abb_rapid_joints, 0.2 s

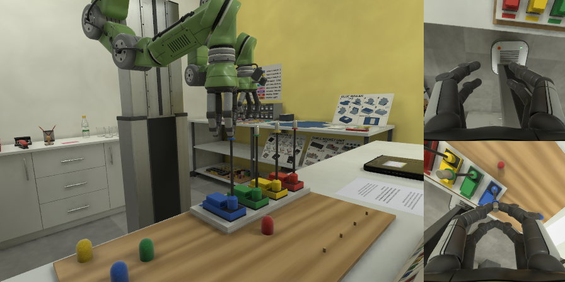R joints -7 -44 85 64 132 131 -160, 403 -156 986, 1 0 -100, 50 -87 0, 6, tips 18 -8 146, 18 13 146, -18 5 145, -18 -4 145. L joints -8 -61 45 126 57 -144 152, 221 180 993, 0 0 -100, -4 -100 0, 49, tips 18 33 147, 18 -32 147, -18 -32 147, -18 32 147. Torso joints 837. Base. Camera 775 -579 1057, -69 71 -17, 72 69 -3
T_ROB_R: MoveAbsJ [-7.5,-44.2,84.7,63.6,132.4,130.7,-159.9], vmax, fine, tool0;
T_ROB_R: g_MoveTo 5.5;
T_ROB_R: Set_thumb [18.1,-8.2,146.1];
T_ROB_R: Set_index [18.4,13.3,146.1];
T_ROB_R: Set_middle [-18.4,5.4,145.4];
T_ROB_R: Set_ring [-18.4,-4.4,145.4];
T_ROB_L: MoveAbsJ [-7.6,-60.9,45.4,126.5,56.7,-143.9,152.3], vmax, fine, tool0;
T_ROB_L: g_MoveTo 49.3;
T_ROB_L: Set_thumb [18.4,32.8,146.5];
T_ROB_L: Set_index [18.4,-32.5,146.6];
T_ROB_L: Set_middle [-18.4,-32.5,146.6];
T_ROB_L: Set_ring [-18.4,32.5,146.6];
Set_torso [836.8];
Set_base [0.0,0.0,0.0];

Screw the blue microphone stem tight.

T_ROB_R: MoveAbsJ [-8.0,-43.3,83.3,64.9,131.4,132.0,-151.5], vmax, fine, tool0;
T_ROB_R: g_MoveTo 0.0;
T_ROB_R: Set_thumb [18.1,12.5,135.0];
T_ROB_R: Set_index [18.4,-18.3,128.3];
T_ROB_R: Set_middle [-18.4,-22.6,127.4];
T_ROB_R: Set_ring [-18.4,23.8,127.1];
T_ROB_L: g_MoveTo 49.6;
T_ROB_L: Set_thumb [18.4,33.2,147.0];
T_ROB_L: Set_index [18.4,-32.4,146.9];
T_ROB_L: Set_middle [-18.4,-32.4,146.9];
T_ROB_L: Set_ring [-18.4,32.4,146.9];
